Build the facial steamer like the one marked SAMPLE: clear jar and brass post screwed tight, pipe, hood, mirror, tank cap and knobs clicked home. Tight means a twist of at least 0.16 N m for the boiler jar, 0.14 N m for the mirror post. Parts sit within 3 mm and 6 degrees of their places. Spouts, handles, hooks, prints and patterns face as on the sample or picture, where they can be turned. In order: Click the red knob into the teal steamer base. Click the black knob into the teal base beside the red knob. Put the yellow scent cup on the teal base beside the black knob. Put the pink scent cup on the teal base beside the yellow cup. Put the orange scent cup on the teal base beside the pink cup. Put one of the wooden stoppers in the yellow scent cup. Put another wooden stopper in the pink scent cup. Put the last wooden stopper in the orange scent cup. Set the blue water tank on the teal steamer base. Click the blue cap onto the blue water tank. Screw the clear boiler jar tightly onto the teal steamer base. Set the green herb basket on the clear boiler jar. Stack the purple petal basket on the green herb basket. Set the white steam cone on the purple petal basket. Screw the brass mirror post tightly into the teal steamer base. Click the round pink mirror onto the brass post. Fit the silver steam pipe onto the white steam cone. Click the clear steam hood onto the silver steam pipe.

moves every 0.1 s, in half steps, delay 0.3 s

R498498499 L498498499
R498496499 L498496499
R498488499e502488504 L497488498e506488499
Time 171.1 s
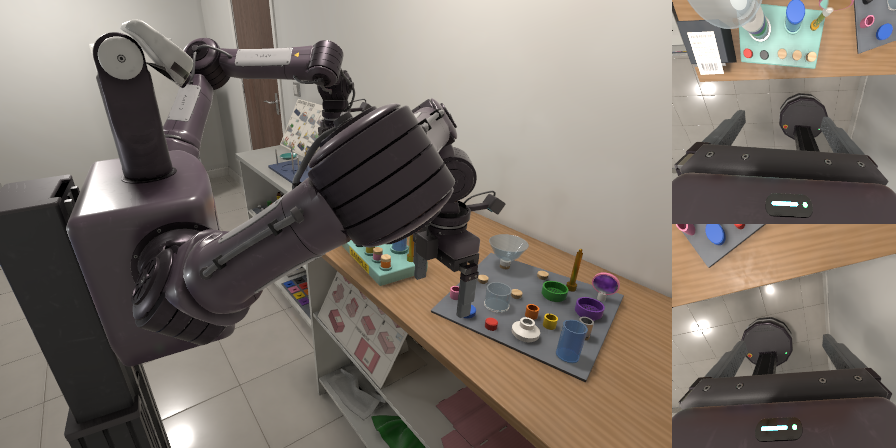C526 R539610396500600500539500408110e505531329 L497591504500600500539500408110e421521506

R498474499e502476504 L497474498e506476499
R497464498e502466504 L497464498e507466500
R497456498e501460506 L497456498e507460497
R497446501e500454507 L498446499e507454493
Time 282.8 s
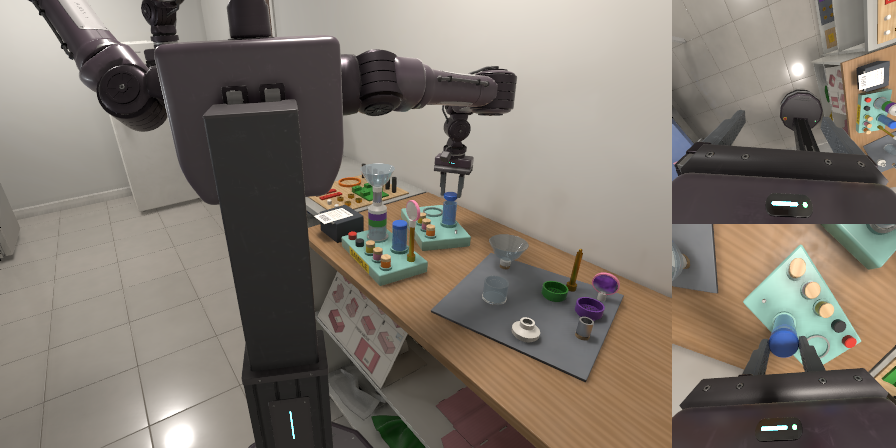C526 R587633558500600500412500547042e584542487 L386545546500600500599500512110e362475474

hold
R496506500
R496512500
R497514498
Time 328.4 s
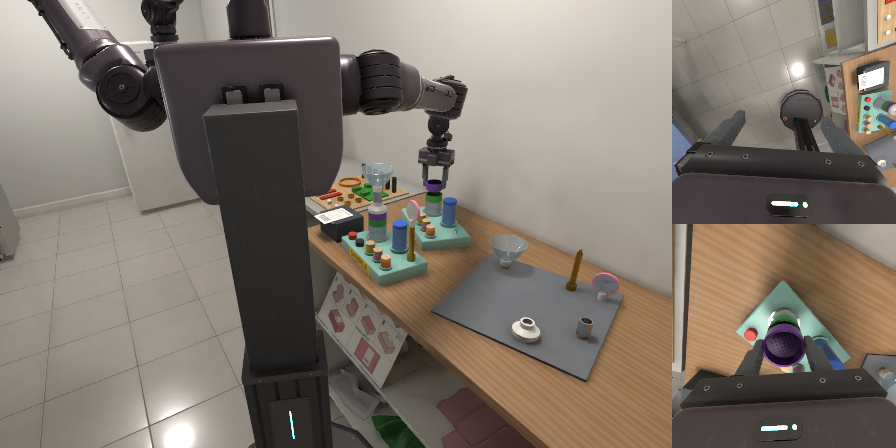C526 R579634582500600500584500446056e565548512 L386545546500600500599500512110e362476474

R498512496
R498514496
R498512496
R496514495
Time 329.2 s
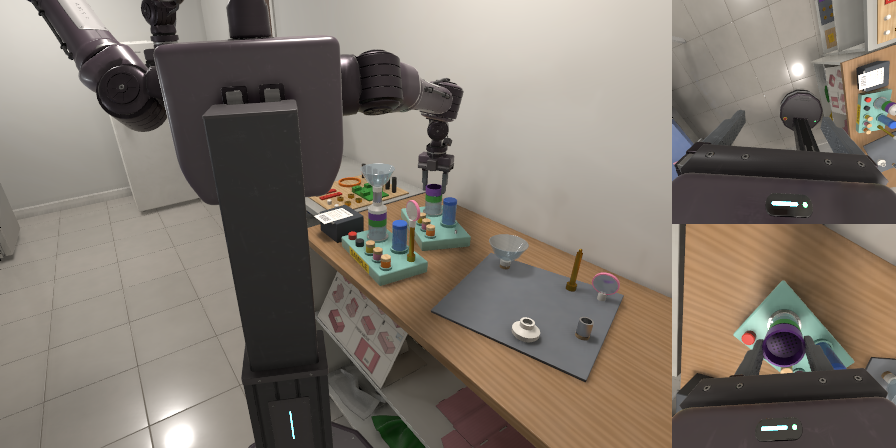C526 R579639582500600500584500446056e563550513 L386545546500600500599500512110e362476474

R498500496
R498500496500500500512
hold
hold
hold
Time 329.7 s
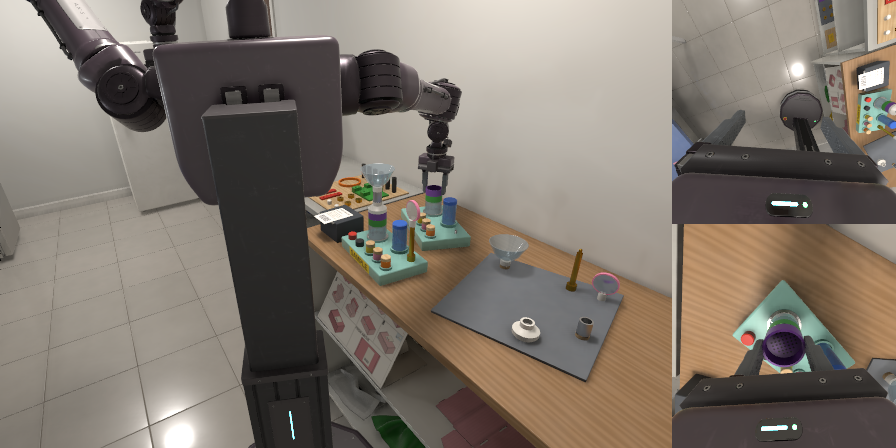C526 R579639582500600500584500446056e562550514 L386545546500600500599500512110e362476474

hold
hold
R496494495
R497484493
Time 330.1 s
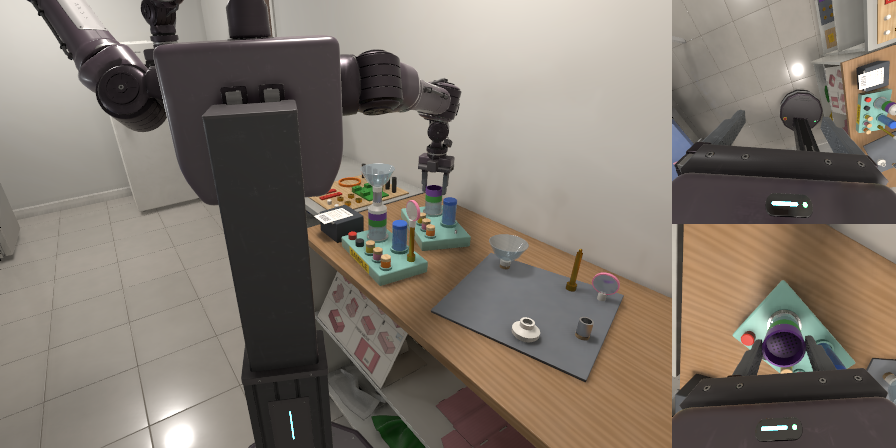C526 R579639583500600500584500446068e562550514 L386545546500600500599500512110e362476474

R497472493
R499464494
R496462491
R500468462500498500500
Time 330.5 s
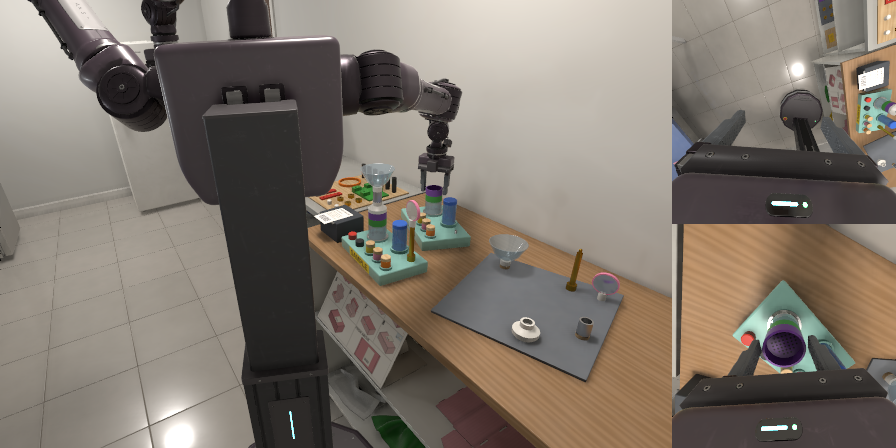C526 R579638583500600500584500446068e563549513 L386545546500600500599500512110e362475474

R507478431
R513490407e573482413
R513500392500498500500
R511508384
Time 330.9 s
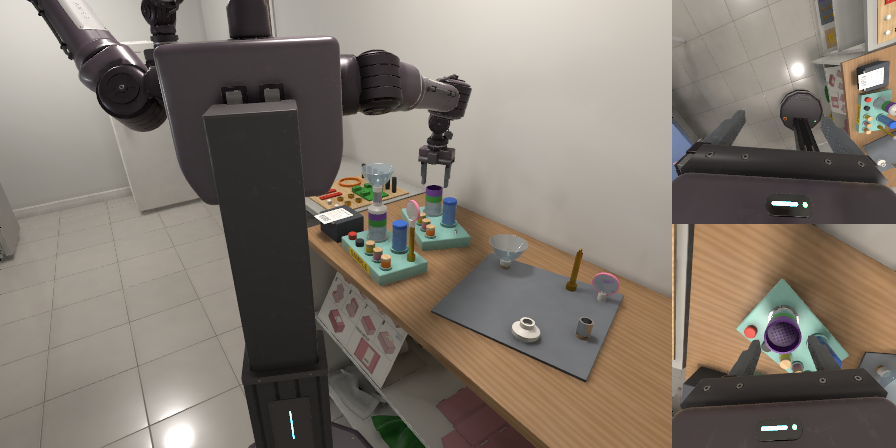C526 R580631578500600500585500447068e573547503 L386545546500600500599500512110e362476474

R509508388
R509508390500498500500
R509512390
R511514391499498502500
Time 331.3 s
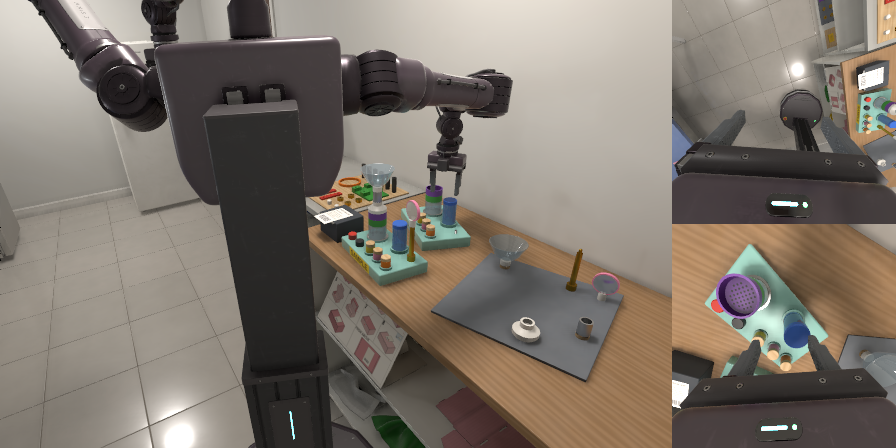C526 R583632555501600500585500447068e587540482 L386545545500600500599500512110e362476474

R513516392
R513516392502498501500
R512516390502496501500
R512516390
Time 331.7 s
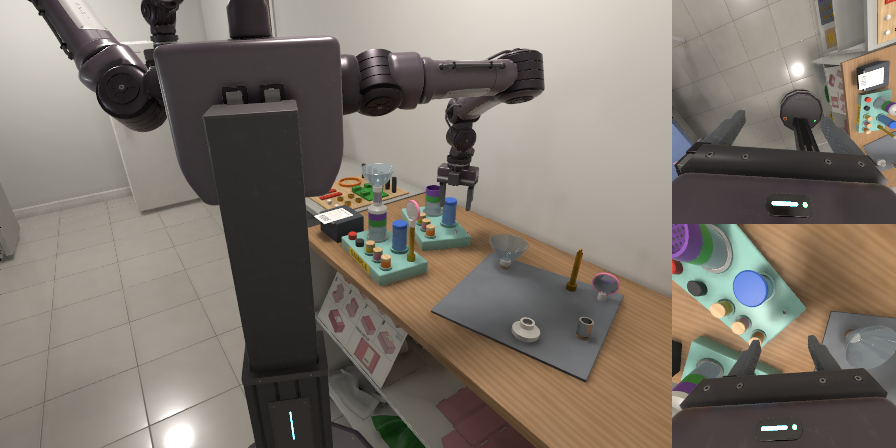C526 R586635531500600500586499449068e591526466 L386545546500600500599500512110e362476474

R511516391
R513516392500498500500
R513516392e488466469
R514518391e489472472
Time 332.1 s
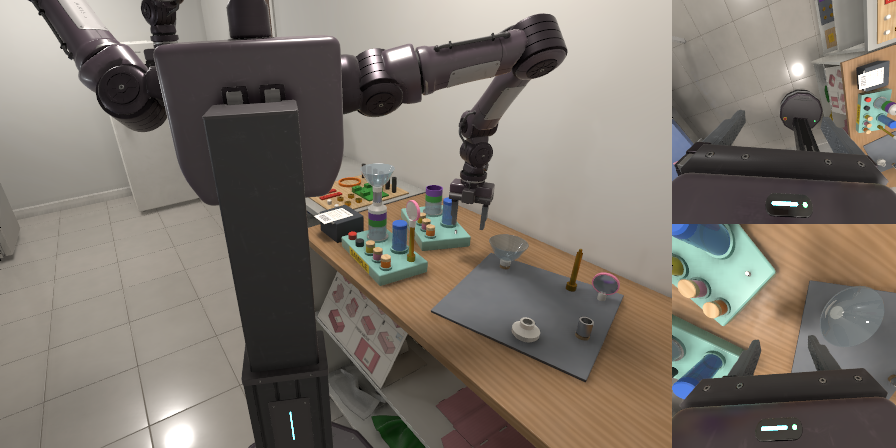C526 R589639508500600500587500450068e590513455 L386545545500600500599500512110e362476474

R514518391500498500500
R514516391
R513518392500498500500
R513518392
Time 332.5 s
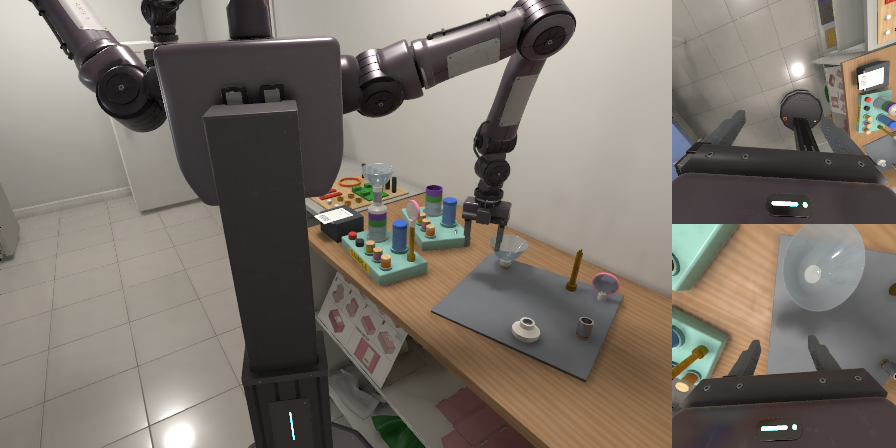C526 R592643484500600500587500451068e587505449 L386545546500600500599500512110e362476474

R513518392500498500500
R513520392
R513522392500498500500
R510520400
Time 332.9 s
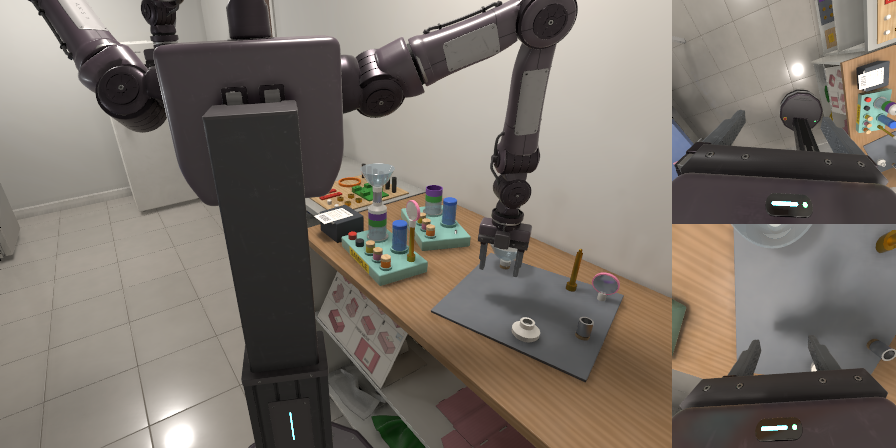C526 R595647460500600500588500452068e587503448 L386545546500600500599500512110e363476474

R510518412
R507512436
R503506462500498500500e507520516
R500502481e505512515
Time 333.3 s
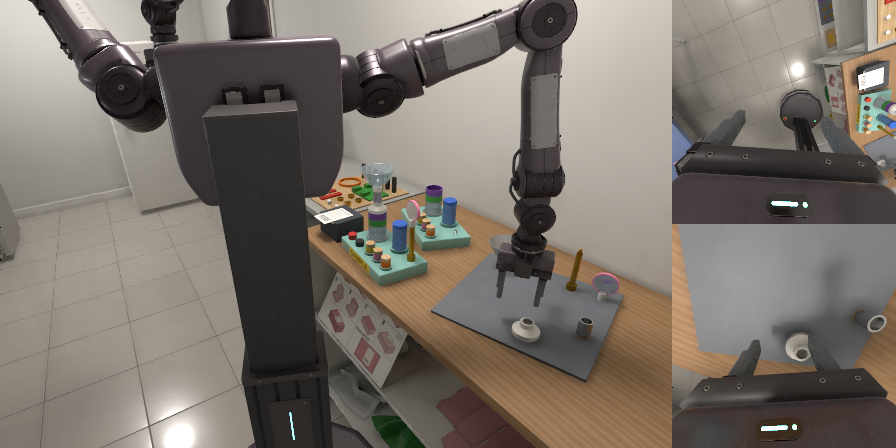C526 R598652438500600500588500453068e589509450 L386545546500600500599500512110e363476474

hold
hold
hold
hold
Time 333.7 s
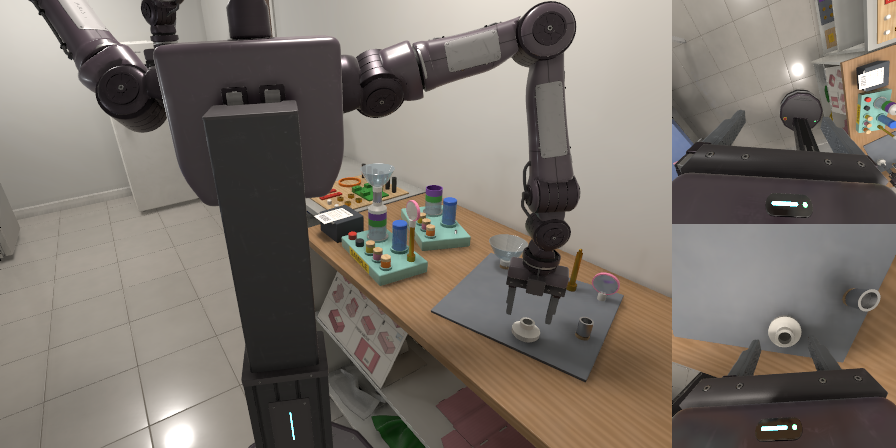C526 R599653431500600500589500454068e590512452 L386545546500600500599500512110e362475474

hold
R498500499
R499502502
hold
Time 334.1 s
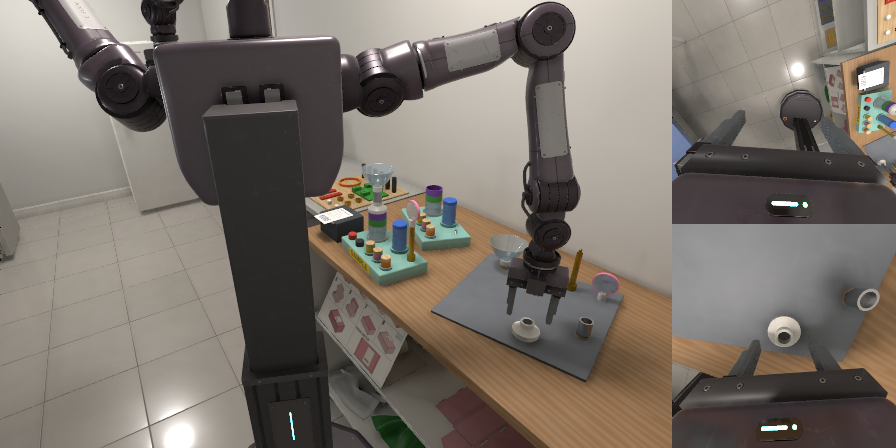C526 R599654431500600500589500454068e590512452 L386545546500600500599500512110e362475474

hold
hold
R499512494500500500476e504518512
R499524494e508534529
R499524497e507536530
